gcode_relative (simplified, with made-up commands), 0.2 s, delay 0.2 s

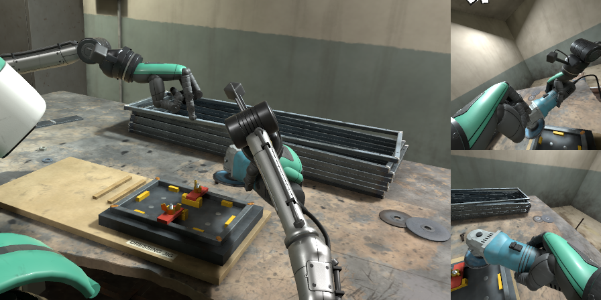R 662 -149 156, 23 44 -87, 88 -47 0, 41, tips 17 18 124, 20 77 126, 4 70 125, -12 66 121, -27 87 110. L 626 11 267, 18 -51 -84, -63 59 -50, 0, tips 21 -44 80, 17 -48 125, 6 -44 74, -10 -40 66, -23 -38 60. Base. Camera 6 -509 500, 77 53 -35, 59 -80 7

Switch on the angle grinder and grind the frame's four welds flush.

T1 G91 G1 X-0.3 Y0.4 Z1.0 A0.0 B0.1 C0.2 S26.0
T2 G91 G1 X9.2 Y-40.5 Z-9.0 A-0.6 B0.0 C0.2 S0.0
